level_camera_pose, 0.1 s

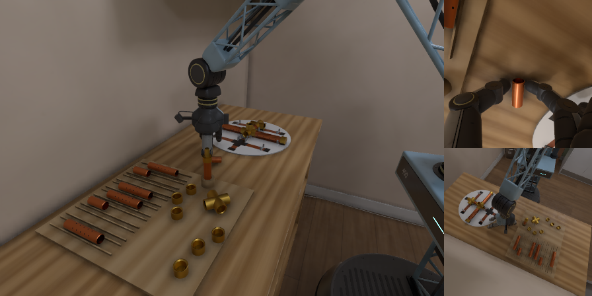R -43 414 720, -1 100 0, 3 0 100, 24, tips 0 -25 176, 30 124 157, 0 22 178, -30 120 161. Base. Camera 437, 0 47 88, 100 -1 0
R489603430499600500503500600024t500500500i500500500m500500500r500500500 B500500500

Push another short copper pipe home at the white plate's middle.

R489604430499600501503500600016t500505500m500496500r500505495
